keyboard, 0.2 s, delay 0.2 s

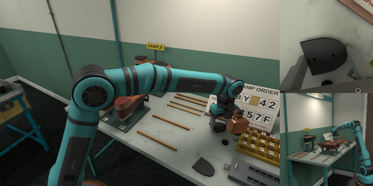R 352 577 592, 0 100 0, 99 0 14, 68. Camera 611, -4 52 85, 100 7 0

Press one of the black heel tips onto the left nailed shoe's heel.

> a38 r18 w11 q15 x10
